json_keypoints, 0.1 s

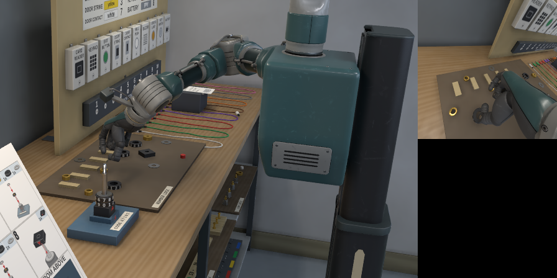R 512 -194 76, 20 21 -96, 67 -74 -2, 21, tips 17 22 107, 17 72 108, 7 43 74, -10 40 66, -21 39 59. Base. Camera 16 1088 605, 17 -93 -32, -98 -20 6
{"arm": {"points": [486.9, -219.0, 191.1, 497.9, -179.2, 76.5, 525.2, -209.3, 75.9], "thumb": [17.0, 22.1, 106.6], "index": [16.8, 72.3, 107.9], "middle": [6.5, 43.4, 73.9], "ring": [-9.8, 39.7, 66.4], "little": [-21.3, 39.5, 59.1]}, "base": [0.0, 0.0, 0.000]}

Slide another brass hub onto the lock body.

{"arm": {"points": [492.8, -243.0, 166.3, 510.2, -205.3, 51.8, 532.3, -239.7, 51.2], "thumb": [17.1, 21.6, 106.6], "index": [16.7, 71.8, 107.9], "middle": [6.6, 43.4, 74.0], "little": [-21.1, 39.5, 59.3]}, "base": [-0.1, -0.1, 0.000]}
